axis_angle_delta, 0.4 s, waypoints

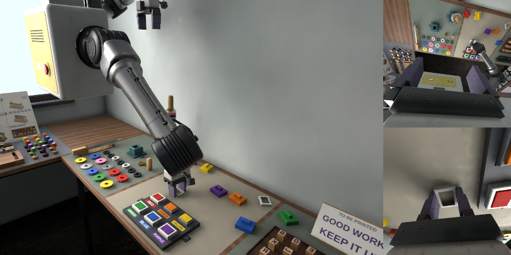R 239 -308 15, 0 0 -100, -100 1 0, 38. L 340 0 638, 0 0 -100, 0 -100 0, 94. Base. Camera -303 -949 583, 65 68 -34, 73 -69 2

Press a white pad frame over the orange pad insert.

right position: -2.6 -2.1 4.0; gripper: 2.8
left position: 0.0 0.0 0.0
